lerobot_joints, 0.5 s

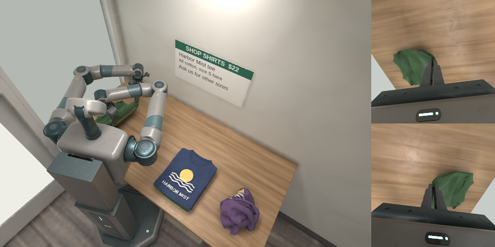R joints 93 -4 -86 119 -95 98 144, 391 125 164, 18 0 -98, 37 93 7, 8. L joints 95 15 -91 87 -81 100 -130, 599 43 165, -13 13 -98, -37 -93 -7, 5. Torso joints 718. Base. Camera -435 -523 1319, 62 11 -78, 23 -97 4
{"right_j1.pos": 92.7, "right_j2.pos": -4.2, "right_j3.pos": -85.9, "right_j4.pos": 118.7, "right_j5.pos": -94.9, "right_j6.pos": 97.8, "right_j7.pos": 144.5, "right_grip.pos": 6, "left_j1.pos": 94.7, "left_j2.pos": 15.0, "left_j3.pos": -91.1, "left_j4.pos": 86.7, "left_j5.pos": -80.7, "left_j6.pos": 99.6, "left_j7.pos": -129.5, "left_grip.pos": 4, "t1.pos": 717.7, "forward.pos": 0.0, "left.pos": 0.0, "turn_left.pos": 0.0}

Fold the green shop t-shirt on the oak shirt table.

{"right_j1.pos": 103.9, "right_j2.pos": -5.3, "right_j3.pos": -82.0, "right_j4.pos": 112.9, "right_j5.pos": -82.4, "right_j6.pos": 97.4, "right_j7.pos": 140.6, "right_grip.pos": 4, "left_j1.pos": 102.8, "left_j2.pos": 16.2, "left_j3.pos": -91.0, "left_j4.pos": 84.2, "left_j5.pos": -72.0, "left_j6.pos": 101.1, "left_j7.pos": -132.8, "left_grip.pos": 4, "t1.pos": 717.4, "forward.pos": 0.0, "left.pos": 0.2, "turn_left.pos": 0.0}
